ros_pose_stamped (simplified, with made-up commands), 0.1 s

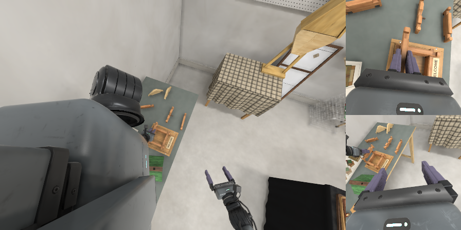R 395 -29 333, -8 81 -58, 100 6 -5, 94. L 29 300 115, 31 56 -77, 88 -48 0, 17. Base. Camera 166 56 1043, 4 36 -93, 99 -11 0
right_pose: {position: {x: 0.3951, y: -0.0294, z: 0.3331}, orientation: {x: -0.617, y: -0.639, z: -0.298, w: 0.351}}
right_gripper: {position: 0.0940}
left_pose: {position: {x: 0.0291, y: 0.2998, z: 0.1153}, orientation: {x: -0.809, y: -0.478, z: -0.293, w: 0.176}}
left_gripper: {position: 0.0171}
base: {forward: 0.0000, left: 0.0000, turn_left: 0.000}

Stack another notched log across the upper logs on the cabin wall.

right_pose: {position: {x: 0.3955, y: -0.0291, z: 0.3336}, orientation: {x: -0.617, y: -0.639, z: -0.298, w: 0.350}}
left_pose: {position: {x: 0.0164, y: 0.2864, z: 0.1104}, orientation: {x: -0.809, y: -0.478, z: -0.293, w: 0.175}}
left_gripper: {position: 0.0001}
base: {forward: 0.0001, left: -0.0001, turn_left: 0.000}
